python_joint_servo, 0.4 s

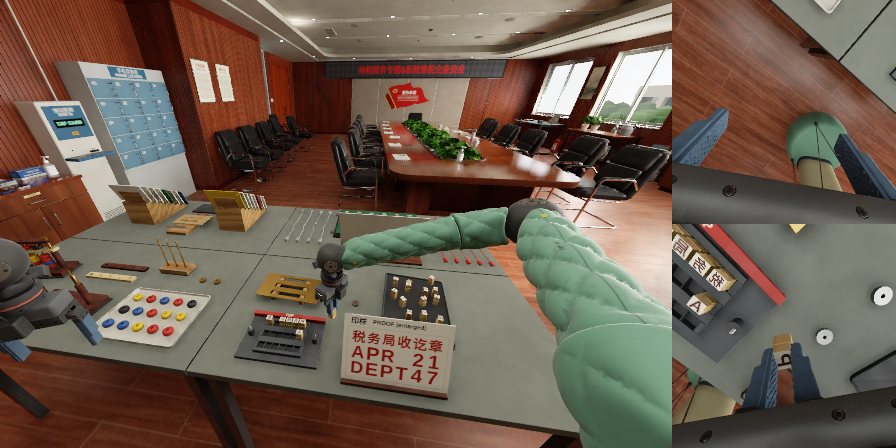R joints 88 46 -108 115 -100 73 36, 674 -168 122, 0 0 -100, 57 -82 0, 15. L joints 103 79 -104 125 -89 87 -134, 594 432 293, 0 0 -100, 0 -100 0, 110. Torso joints 755. Camera 150 -24 741, 84 -25 -48, -28 -96 0
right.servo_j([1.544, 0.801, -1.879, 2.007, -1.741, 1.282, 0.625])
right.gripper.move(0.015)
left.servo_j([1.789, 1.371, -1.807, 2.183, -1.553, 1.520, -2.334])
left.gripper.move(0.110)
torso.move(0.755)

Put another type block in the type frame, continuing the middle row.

right.servo_j([1.542, 0.662, -1.871, 1.961, -1.725, 1.281, 0.419])
right.gripper.move(0.000)
left.servo_j([1.790, 1.371, -1.807, 2.185, -1.553, 1.521, -2.332])
